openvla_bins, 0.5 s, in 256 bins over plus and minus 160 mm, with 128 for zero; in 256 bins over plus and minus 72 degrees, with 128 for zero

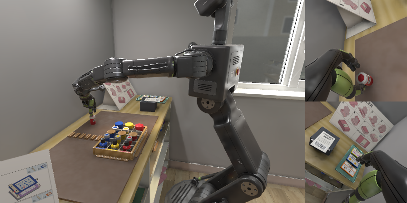R 193 -214 1376, 1 94 33, -97 -7 22, 96, tips 15 -12 123, 21 106 124, 4 106 125, -13 107 122, -28 104 102. L -363 65 1073, 1 95 32, 12 32 -94, 40, tips 15 -19 125, 24 -75 125, 7 -74 126, -10 -41 66, -22 -39 60. Base. Camera 1301, 0 -94 -33

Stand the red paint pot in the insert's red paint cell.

128 128 128 128 128 128 255 128 128 128 128 128 128 128 128 128 128 128 128 128 128 128 126 145 134 128 127 128 79 128 124 128 128 132 128 128 133 128 128 128 128 128 128 128 128 128 128
